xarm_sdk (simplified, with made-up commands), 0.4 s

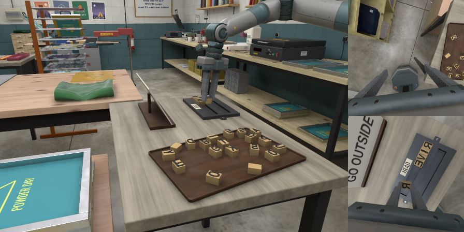R 308 -762 66, 10 -3 -99, -99 13 -10, 31. L 565 -98 218, 0 0 -100, 0 -100 0, 128. Base. Camera 1047 -86 361, -59 -72 -35, -77 64 -1
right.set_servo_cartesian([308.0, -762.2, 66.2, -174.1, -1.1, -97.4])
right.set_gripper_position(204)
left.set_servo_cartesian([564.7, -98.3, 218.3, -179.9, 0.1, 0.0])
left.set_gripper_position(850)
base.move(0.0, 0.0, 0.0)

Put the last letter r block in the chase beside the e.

right.set_servo_cartesian([276.0, -814.9, 55.4, -172.8, -0.1, -113.3])
right.set_gripper_position(5)
left.set_servo_cartesian([564.9, -98.3, 218.7, -179.9, 0.1, 0.0])
